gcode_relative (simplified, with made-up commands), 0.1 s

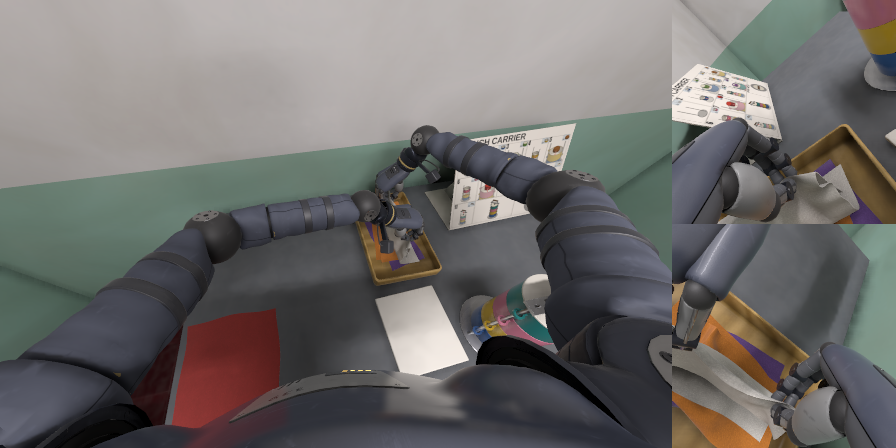R 592 -266 101, 5 -24 -97, -4 97 -24, 0, tips 15 42 122, 21 55 125, 5 56 124, -12 52 122, -28 54 109. L 436 -272 110, 4 -24 -97, -4 97 -24, 0, tips 15 -43 122, 21 -56 125, 4 -57 124, -13 -53 122, -28 -55 109. Base. Head -9 54. Camera 122 -11 665, 58 -9 -81, -15 -99 0

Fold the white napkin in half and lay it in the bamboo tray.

T1 G91 G1 X-0.3 Y-4.5 Z-0.4 A0.1 B0.1 C0.1 S0.0
T2 G91 G1 X0.1 Y-5.5 Z-0.4 A-0.2 B0.1 C0.2 S0.0
